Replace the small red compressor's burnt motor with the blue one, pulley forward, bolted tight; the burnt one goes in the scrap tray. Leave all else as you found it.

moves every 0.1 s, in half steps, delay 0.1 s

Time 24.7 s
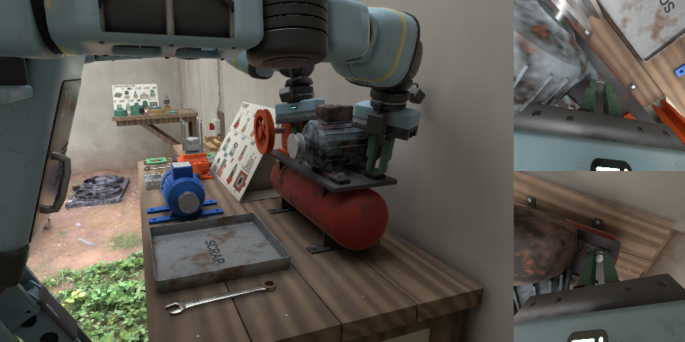C515 R557550432494598518580515442014e508487365 L525552463506599484416514552014e455478505

R500502502508390481500 L498502504493390517500
R500502502508390481500 L498502504495388518500
R500502502506390480500 L498502504494388520500
R500502502506390480500 L496502504492390521500e503480490
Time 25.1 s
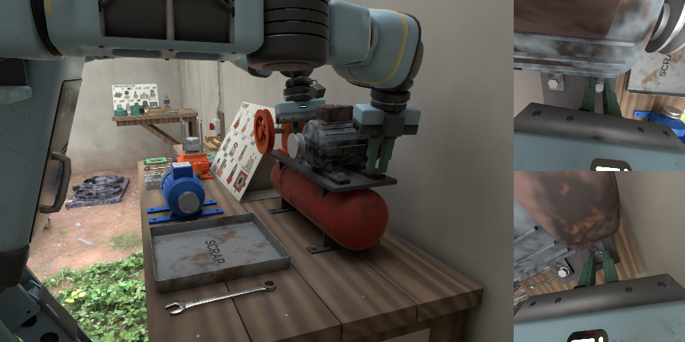C515 R557550432494598519598502520014e508488365 L525552463506598483404502473014e455475505

R500500502506388480500 L496502504492390519500
R500500502508390481500 L496500504494390522500
R500500502508390481500 L496500504492390521500
R500500502508388481500 L496500502492388521500
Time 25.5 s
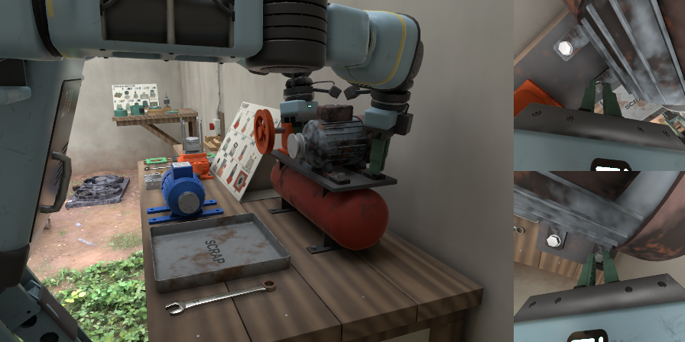C515 R557550432493598518551488585014e508489366 L526552463506598484455489412014e456471502

R500500502508388481500 L496500502492388519500
R500502502510388481500 L496500502492388519500
R500502502509398483511 L496500502492398519511e503482486
R500502502507436489500 L496502502493436511500
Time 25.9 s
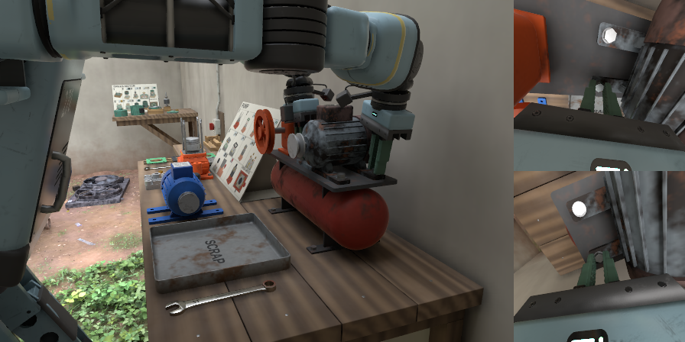C515 R557550432493598517470481594014e508489366 L526552463506599484537483409014e456467500

hold
R500500500 L498500502500494502500
R498498500500500500500
hold
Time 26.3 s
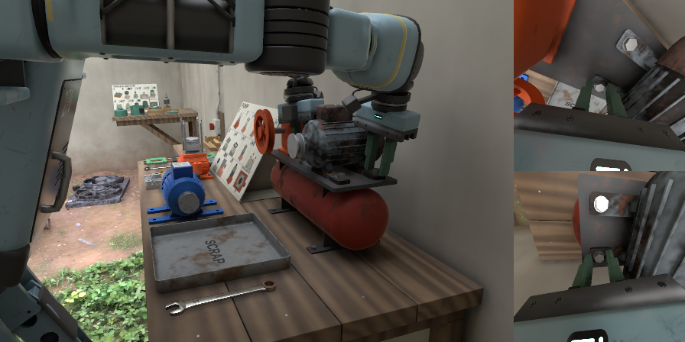C515 R557550432493598519444481581025e508490365 L525552463505599484561485423025e457466499

R500500500500508500500 L498500500498506496500
R500500500497546508500 L498500500501544490500
R500500500495588516500 L500500500503586484500
R500500502492606519500 L502500500505606482500
